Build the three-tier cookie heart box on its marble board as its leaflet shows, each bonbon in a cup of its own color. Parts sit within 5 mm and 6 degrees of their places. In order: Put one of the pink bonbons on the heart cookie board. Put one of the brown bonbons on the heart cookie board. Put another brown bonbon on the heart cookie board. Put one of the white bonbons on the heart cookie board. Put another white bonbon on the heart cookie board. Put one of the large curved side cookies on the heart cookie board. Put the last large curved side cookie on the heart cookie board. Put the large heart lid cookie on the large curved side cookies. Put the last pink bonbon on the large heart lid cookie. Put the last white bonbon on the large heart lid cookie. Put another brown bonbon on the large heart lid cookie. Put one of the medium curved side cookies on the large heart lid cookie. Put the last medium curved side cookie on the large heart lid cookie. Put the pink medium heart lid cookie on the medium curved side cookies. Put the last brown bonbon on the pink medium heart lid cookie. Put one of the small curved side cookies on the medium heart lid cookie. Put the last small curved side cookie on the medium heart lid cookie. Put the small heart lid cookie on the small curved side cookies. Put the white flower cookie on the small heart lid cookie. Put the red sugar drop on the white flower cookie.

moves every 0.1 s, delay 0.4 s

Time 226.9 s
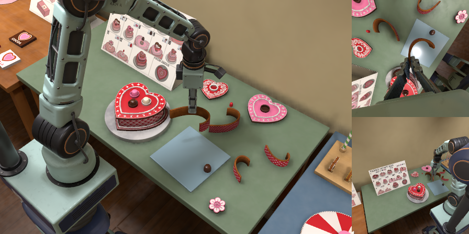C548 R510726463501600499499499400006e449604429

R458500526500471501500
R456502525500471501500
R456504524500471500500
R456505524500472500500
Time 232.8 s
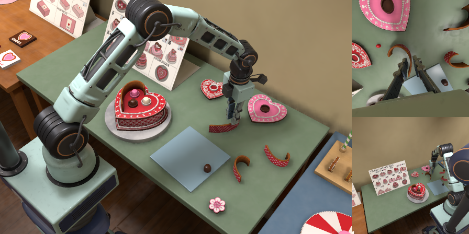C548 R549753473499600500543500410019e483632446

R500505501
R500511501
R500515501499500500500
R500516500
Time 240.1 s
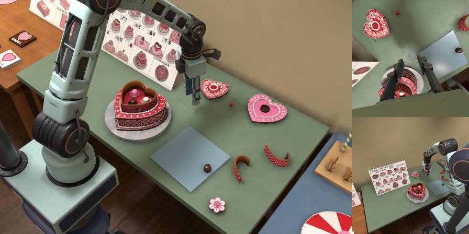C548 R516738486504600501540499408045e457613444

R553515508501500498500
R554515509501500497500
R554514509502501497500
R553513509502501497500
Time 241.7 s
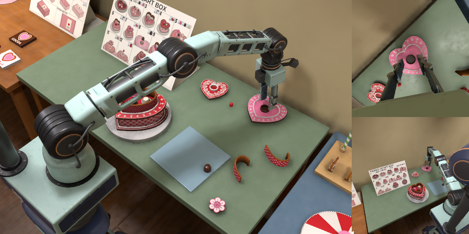C548 R584756496512599505539499408045e500668452

R500512500
R500512500
R500511500
R500508500
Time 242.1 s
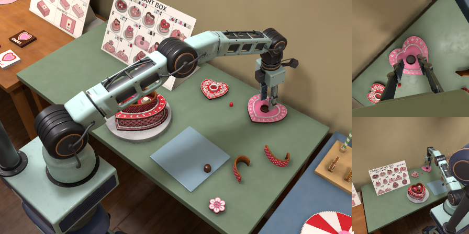C548 R584756496512599505539500408045e500668453

R500505500
hold
hold
R500500500500500500486
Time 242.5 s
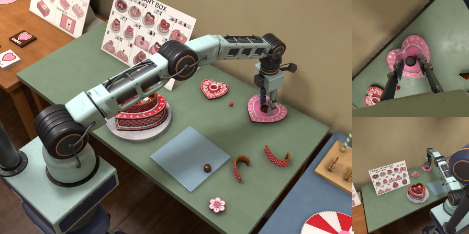C548 R584762496512599505539499408045e500670453

hold
hold
hold
hold
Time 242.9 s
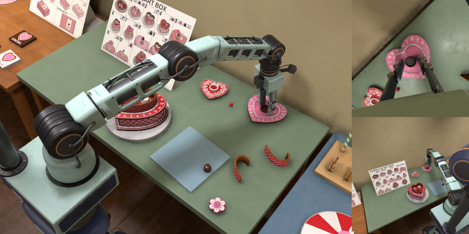C548 R584762496512599505539500408045e500671453

hold
R499494500
R496486500
R486477500
R473472499
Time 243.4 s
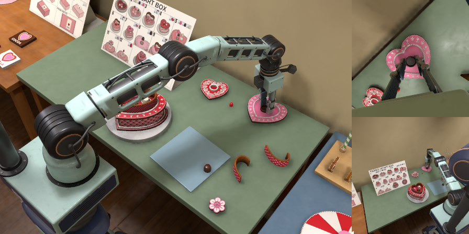C548 R584762496512599505539500408033e500671453

R462469499500499499500
R455472497
R451476497
R450479497
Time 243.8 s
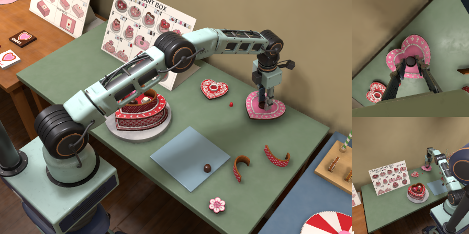C548 R580756496512599505539500408033e498664453

R449481497
R449482497499499502500
R449483497
R448484497
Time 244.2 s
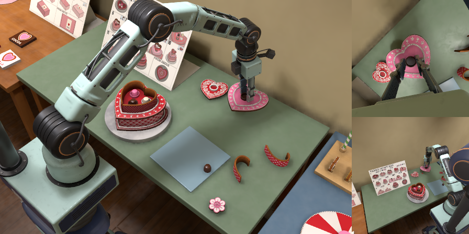C548 R560744496514599506540499408033e484638453

R448485497
R448486497
R448488498499499501500
R448488498
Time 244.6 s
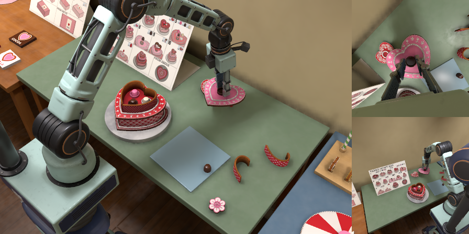C548 R538736494513599505541500409033e468622449

R448489498
R447490497
R446491497
R447492498500499501500
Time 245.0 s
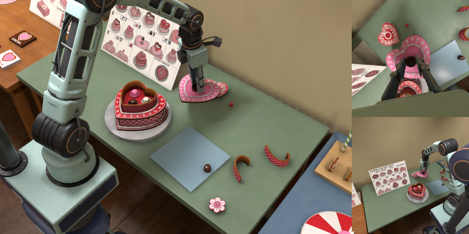C548 R515730493513599505542499409033e453611443

R447494498
R448497497
R451501498
R457505498499499501500
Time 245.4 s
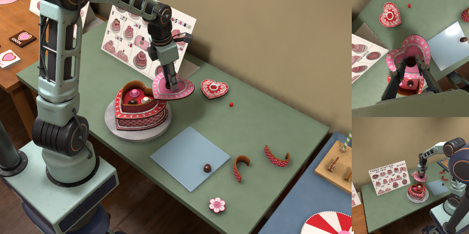C548 R492726492513599505542499409033e440604434

R472509499
R486510499
R495507500
R499502500
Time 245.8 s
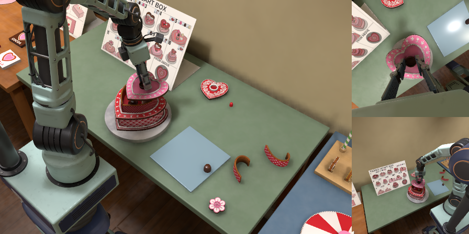C548 R470725491513599505543499410033e432600426

hold
hold
hold
R500502500
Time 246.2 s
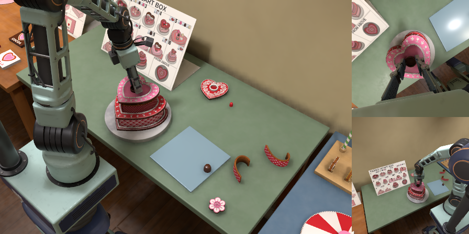C548 R464729491513599505543499410033e431600426

R500504500
R500505499
R500505499
R500505500
R500505501
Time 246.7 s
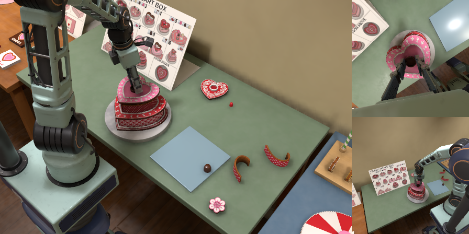C548 R464729491512599505543499410033e431600427

R500503500
R500502500500501500508
hold
hold
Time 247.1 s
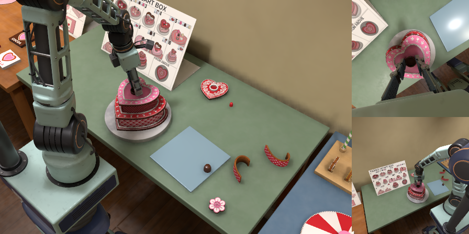C548 R464731491512599505543499410033e431601428

hold
hold
hold
R500494500
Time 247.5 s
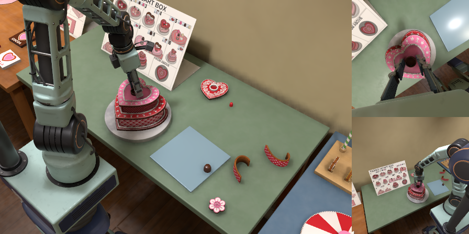C548 R464732491512599505543499409041e431601429

R501487499
R506482496
R513482493500500501497
R525487486
R535495479499500502500
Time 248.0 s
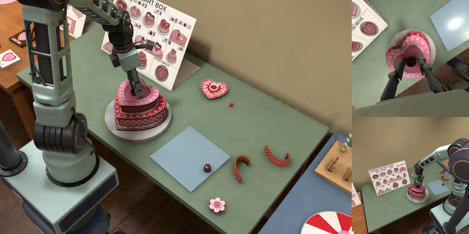C548 R464731491512599505543499409041e431601429

R542502474499500502500
R542507472499501502500
R541511469499501502500
R540513468
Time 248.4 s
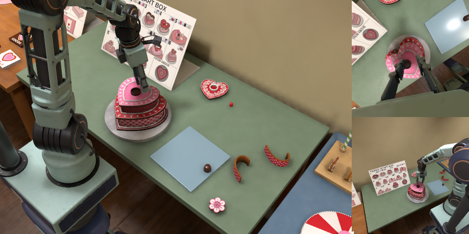C548 R472724486511599505543500410038e432600423

R538515467499500501500
R536516465498501501500
R534517465499501501500
R532518464499500502500
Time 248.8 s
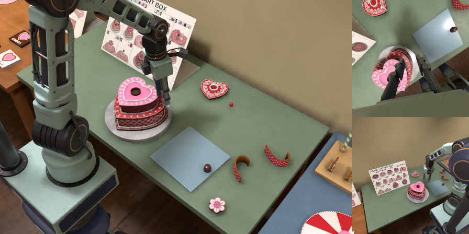C548 R490728473507600503542500409038e437600423

R531520462499500502500
R529521462499501501500
R527521461499501501500
R524522460499500501500
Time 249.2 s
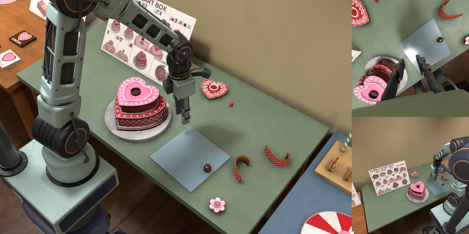C548 R506735458504600502541500409038e445603427

R521523463499500501500
R517522469499501501500e526513502
R511518479e518511503
R505512489e511507501
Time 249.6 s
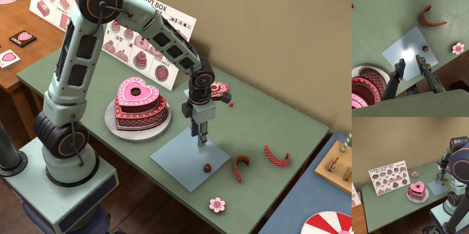C548 R518744441501600501540501409038e458607428

R502506495e505503500
Re501500501
R500500501499500500500
hold
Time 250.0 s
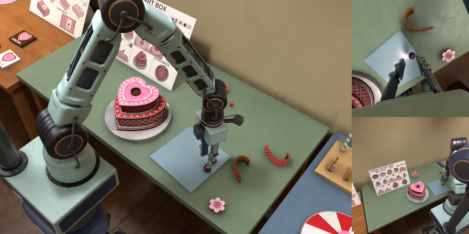C548 R524752430499600501540501408038e470613428

hold
R499504499
R499509499
R499513500
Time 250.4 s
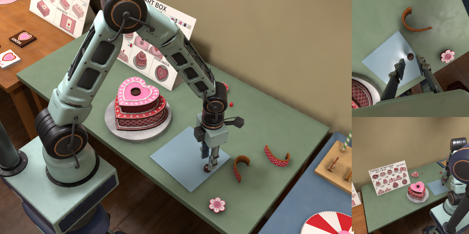C548 R525754429499600500540500408038e471614429

R500513500
R500511500
R500509500
R500506500
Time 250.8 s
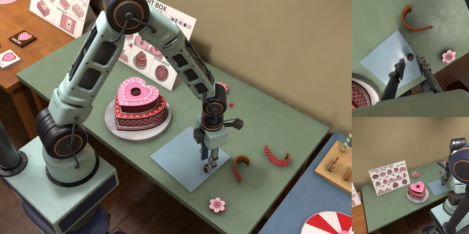C548 R524756429499600499540500408038e472614429

hold
hold
R500500500500500500486
hold
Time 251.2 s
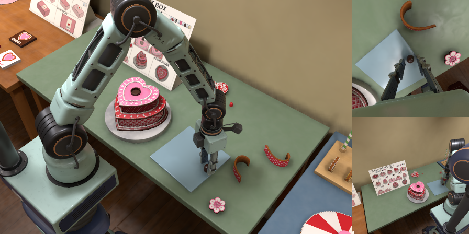C548 R524761429499600500540500408038e476617430

hold
hold
hold
hold
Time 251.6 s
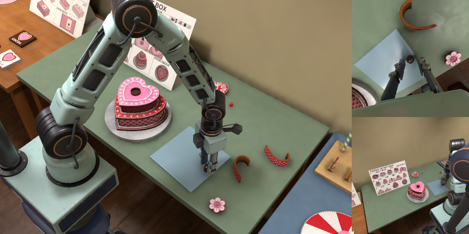C548 R524761429499600500540500408035e476617430

R500494501
R499487502
R495477507
R492470515500499500500
R487467525500498500500
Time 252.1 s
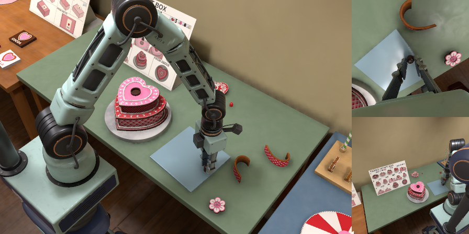C548 R524761429499600500540500408025e476617430

R482468532500498500500
R478472536500498500500
R476476537500497501500
R474479538500497501500
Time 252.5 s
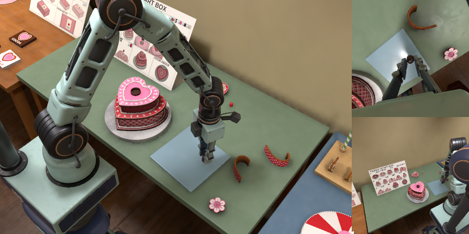C548 R522752432500600500540500409025e469612430

R472481537500498500500
R469483537500498500500
R467484536500497501500
R466486534500497501500
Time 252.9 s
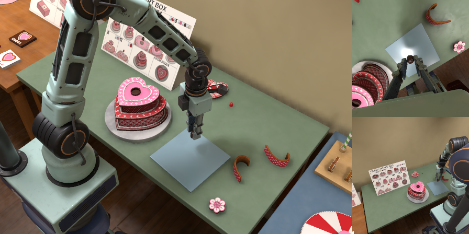C548 R512738449500600499544500410025e455606430

R465487533500497500500
R462488532500497500500
R460490531500497501500
R460492529501497501500
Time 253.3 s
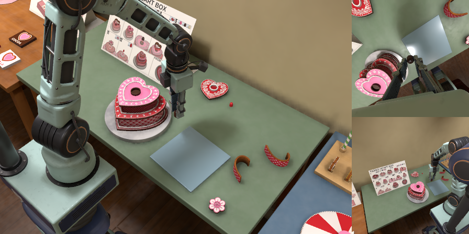C548 R498731465500600499548499412025e444603429

R459494528501498501500
R460497524500498501500
R466500520500498500500
R476503514500498500500
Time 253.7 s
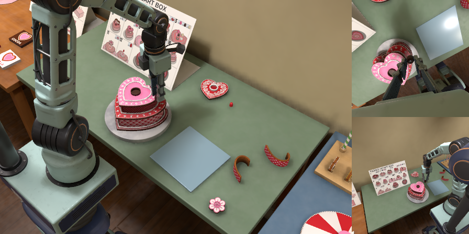C548 R482726479501600499551498414025e438601427

R487505507
R494504503
hold
hold
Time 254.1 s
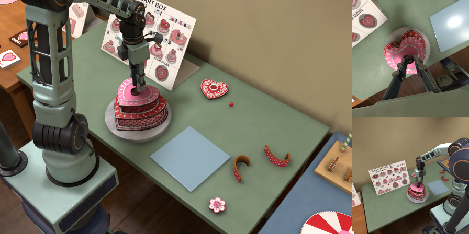C548 R467725489501600499554498416025e433601428

hold
hold
R501502500
R501504500
R500505500
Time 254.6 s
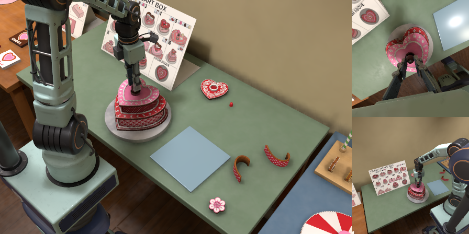C548 R463726490501600499554499416025e433601429

R500505500
R500504500
R500504500
R500504500
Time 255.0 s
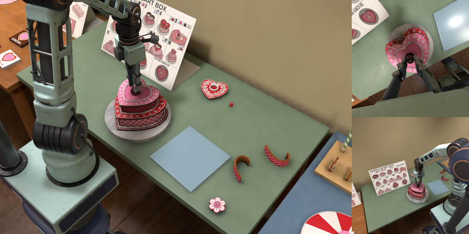C548 R464727490500600499554499416025e433601430

R500504500
R500503500
R500502500501500501508
hold
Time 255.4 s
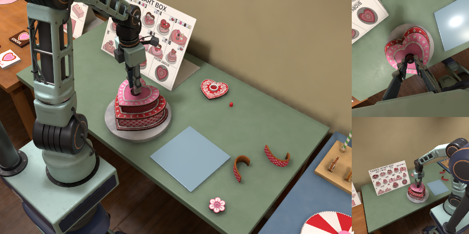C548 R463729490500600499555499416025e434602431

R500500500500500500500
hold
hold
hold
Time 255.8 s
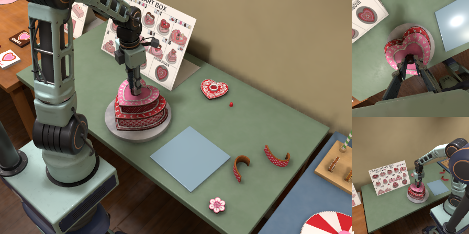C548 R463730490500600499555500416028e434602432

R500494500
R501487499
R507483496500498500500
R516483491500496500485
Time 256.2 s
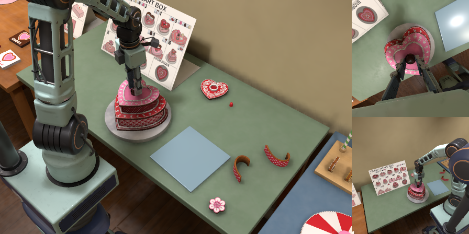C548 R463730490500600499555499416033e434602432

R528488484500492500500
R538495478500488500500
R544502474500487500500
R545507473500487500500
